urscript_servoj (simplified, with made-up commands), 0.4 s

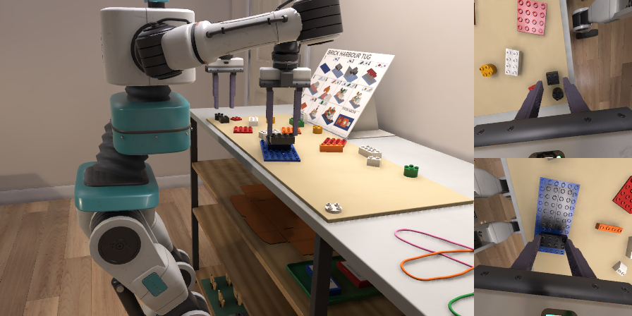R joints 105 32 -98 115 101 -85 7, 382 -99 939, 0 -1 -100, 96 -27 1, 56. L joints 103 81 -96 126 96 -94 -46, 341 347 933, 0 0 -100, -100 1 0, 46. Torso joints 330. Base. Camera -69 -1141 1204, 28 91 -29, 96 -29 1
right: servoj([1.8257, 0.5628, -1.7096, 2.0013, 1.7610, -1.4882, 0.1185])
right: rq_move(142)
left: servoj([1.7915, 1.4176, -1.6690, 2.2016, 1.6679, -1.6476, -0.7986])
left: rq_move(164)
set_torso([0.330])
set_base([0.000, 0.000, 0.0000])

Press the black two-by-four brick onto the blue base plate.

right: servoj([1.8192, 0.5521, -1.7070, 2.0044, 1.7587, -1.4784, 0.1472])
right: rq_move(164)
left: servoj([1.7916, 1.4187, -1.6690, 2.2015, 1.6683, -1.6467, -0.7997])
set_base([0.000, 0.000, 0.0001])
